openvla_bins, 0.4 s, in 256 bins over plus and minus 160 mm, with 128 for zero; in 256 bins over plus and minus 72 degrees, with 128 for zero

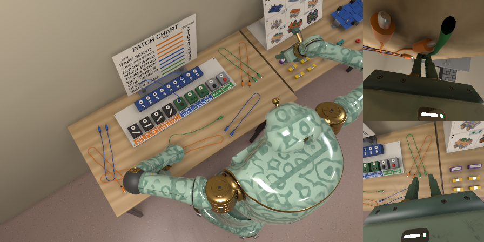R 463 -308 1368, -32 -5 94, 79 -56 24, 26. L -163 290 1382, -62 71 34, 66 70 -27, 11. Base. Camera 1412, 1 -36 -93

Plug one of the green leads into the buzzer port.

128 128 128 128 128 128 60 129 122 115 132 128 122 0 128 128 128
